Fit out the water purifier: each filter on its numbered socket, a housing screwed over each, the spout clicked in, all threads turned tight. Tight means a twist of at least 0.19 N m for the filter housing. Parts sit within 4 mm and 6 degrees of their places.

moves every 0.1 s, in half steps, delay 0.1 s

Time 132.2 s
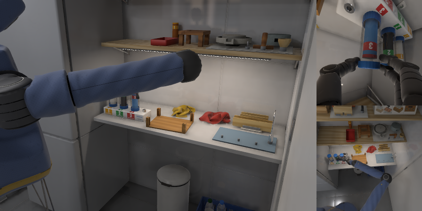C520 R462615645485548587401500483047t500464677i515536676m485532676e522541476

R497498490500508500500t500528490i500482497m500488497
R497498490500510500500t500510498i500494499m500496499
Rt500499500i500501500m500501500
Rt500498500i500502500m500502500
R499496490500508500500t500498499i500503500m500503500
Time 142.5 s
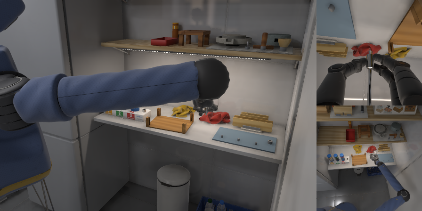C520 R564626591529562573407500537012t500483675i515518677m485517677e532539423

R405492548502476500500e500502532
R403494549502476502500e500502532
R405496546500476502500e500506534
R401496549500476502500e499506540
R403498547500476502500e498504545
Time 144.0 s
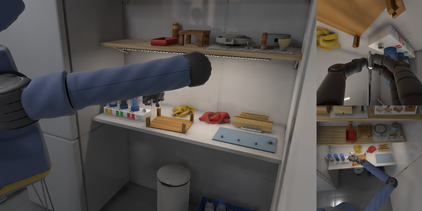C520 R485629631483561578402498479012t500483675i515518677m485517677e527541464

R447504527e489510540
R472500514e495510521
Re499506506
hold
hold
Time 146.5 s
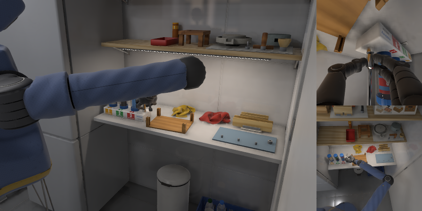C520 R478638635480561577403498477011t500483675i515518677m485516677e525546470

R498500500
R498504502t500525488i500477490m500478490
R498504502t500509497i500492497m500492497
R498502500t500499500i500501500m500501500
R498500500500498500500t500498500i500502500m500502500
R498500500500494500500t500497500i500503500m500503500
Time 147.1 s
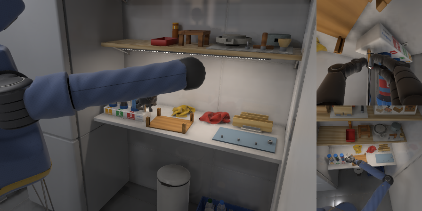C520 R478639636480561577403497477015t500481676i515519677m485518678e525547471

R500498502502478500500t500497500i500504500m500503500
R502498502504460501500t500494500i500506500m500506500e499510506
R504498503504446501500i500504500
R505496505506440501500t500496501i500502501
R503498506506436501500t500498501
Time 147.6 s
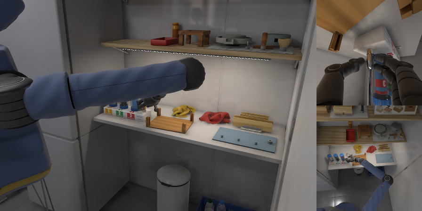C520 R479639636455559568416498446028t500475676i515525677m485525678e524548474

R503496506506436501500
R501494508506436501500t500499500
R501498506504438501500
R499498506504442499500
R499496506504452499500t500504500i500496500m500497500
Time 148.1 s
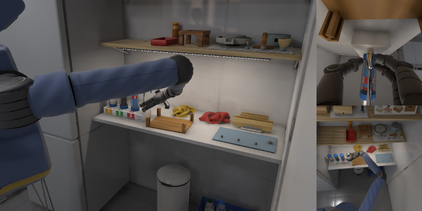C520 R480639636423555534461502408030t500473676i515525678m485525678e512548499

R497494504502472500500t500512500i500489500m500489500
Ri500489500
Rt500509497i500492498m500493498
Rt500520490i500484493m500484493
R496498501500502500500t500533480i500475487m500474487
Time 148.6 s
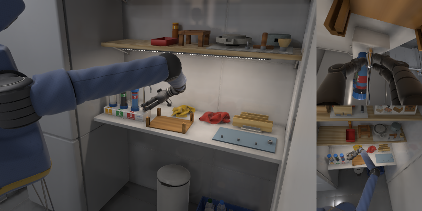C520 R479639636419554521477503403015t500480677i515518678m485519678e507548506

R496498501500506500500t500535479i500473486m500473487
R496498499498522500500m500473487
R495498495498540500500t500535480i500471486m500471487
R495498493498554500500e558506402
R493496493496562501500e555508396
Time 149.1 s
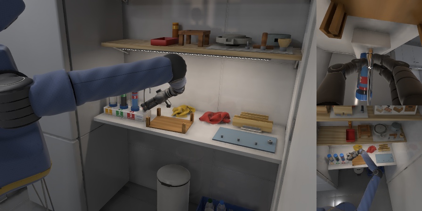C520 R479639636425555537457502410012t500483675i515517677m485518677e516548491

R491496495496564501500
R489496495496564499500
R490496497496562499500
R490496497498562498500e516508456
R490498497498556498500
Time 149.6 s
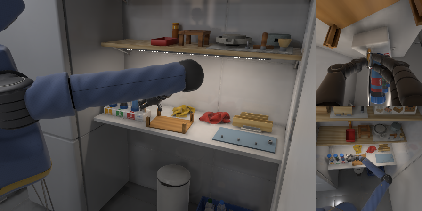C520 R479639636458557570414498450012t500483675i515517677m485518677e525549470

R490498499498548498500
R494498501500528500500
R496498501
hold
hold
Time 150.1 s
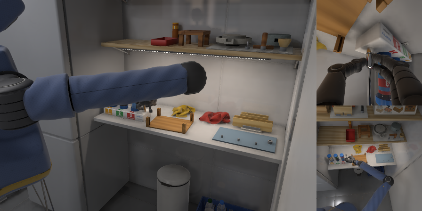C520 R478639636480558579403498476012t500483675i515517677m485518677e526550469

R496498501498506500500
R496498501498512502500
R496500502500510502500
R498502502
R496506502
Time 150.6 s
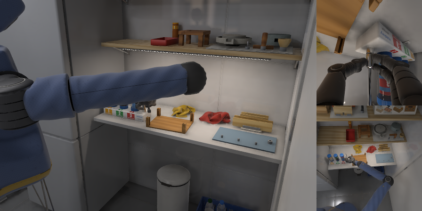C520 R478639636484558580402497482012t500483675i515517677m485518677e526551469

R497508504m500470485
R497512506
R497514506
R497518506
R497520508
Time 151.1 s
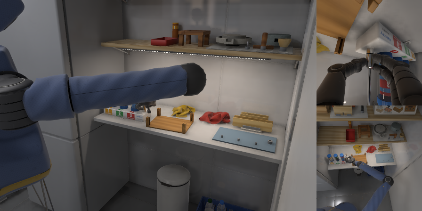C520 R478639636484558580402497482012t500483675i515517677m485518677e526552469

Rt500535480m500471487
hold
hold
R497512506
R497506504e499496504
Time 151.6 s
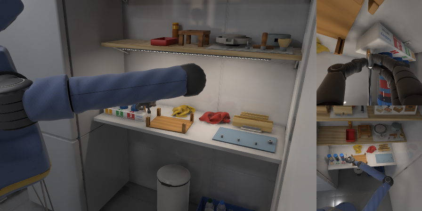C520 R478640636484558580402497482012t500483675i515517677m485518677e526552469

R497502504e499494504
R496498502e500500500
R496496502e500502500
R496494502e500502500
R496492502e500502500
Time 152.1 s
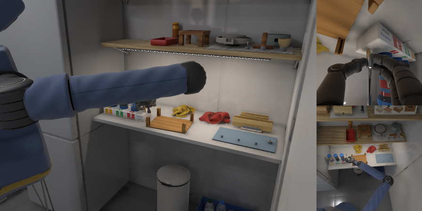C520 R478639636484559579402497482012t500483675i515517677m485518677e526550469

Re500502500
hold
hold
R496494502500500500500t500519491i500484494m500485494
Rt500501500i500499500m500499500
R496494502500502500500t500499500i500501500m500501500
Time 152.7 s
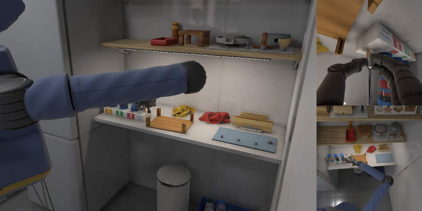C520 R478639635484559579402496482014t500482675i515518677m485519678e526549469

Rt500498500i500503500m500503500
R496494502502502498500t500497500i500503500m500503500
R498494498i500504500m500503500
R500488482t500498500
R501478462m500502500
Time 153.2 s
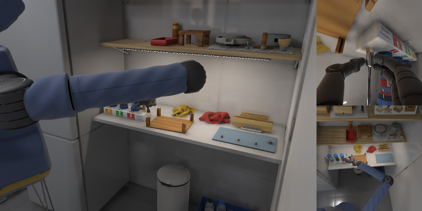C520 R478638634486559580401497484022t500478675i515522677m485523678e526549468

R502464437t500497500i500502500m500502500
R504452419t500497501m500502500
R505442411500498500500t500497501i500502501e517466411
R503438413498496500500t500494501i500505501m500505500e513460410
R503438415t500486500i500513500m500513500e509464410
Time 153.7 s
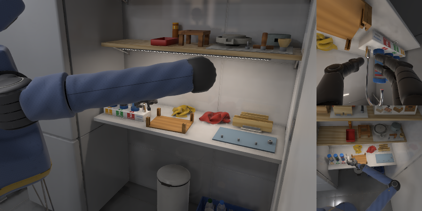C520 R480624613485558580401498483029t500474676i515525678m485526678e530540446

R504442419t500484500i500515500m500515500e505468413
R503450433e502474425
R500466452e501486445
R499484478e500494472
R498494496500498502500e500498488
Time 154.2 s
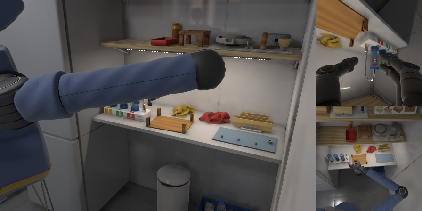C520 R481614597485559580402497483060t500458676i515540678m485540678e531534430

Re501504494
hold
R498498498
hold
hold
